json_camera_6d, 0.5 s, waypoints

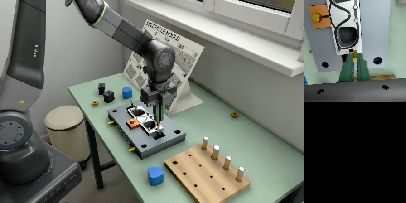R 22 54 860, 1 83 56, 85 -30 43, 6. Camera 611, 0 -83 -56
{"arm": {"position": [0.022, 0.054, 0.860], "rotation": [-0.526, -0.472, 0.708, 0.851, -0.297, 0.434], "gripper": 0.006}}

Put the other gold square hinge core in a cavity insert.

{"arm": {"position": [0.015, 0.060, 0.859], "rotation": [-0.524, -0.475, 0.707, 0.852, -0.297, 0.432], "gripper": 0.000}}
